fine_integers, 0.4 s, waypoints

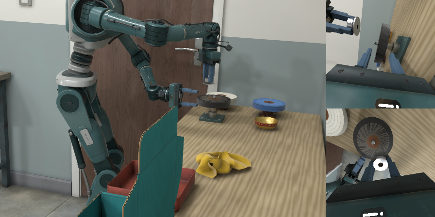R 539 -195 190, 1 0 -100, 39 -92 1, 36. L 496 -122 83, 89 -45 1, 1 -1 -100, 50. Base. Camera 299 -2079 559, 3 96 -26, 100 -2 4
53935,-19490,19014,30755,6230,195,3630,49597,-12231,8284,-9442,15344,-15538,5015,0,0,0

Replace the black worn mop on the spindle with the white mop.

43220,-29263,22448,30772,6236,91,0,52630,-13725,8253,-9441,15396,-15476,5015,-3,-3,-1
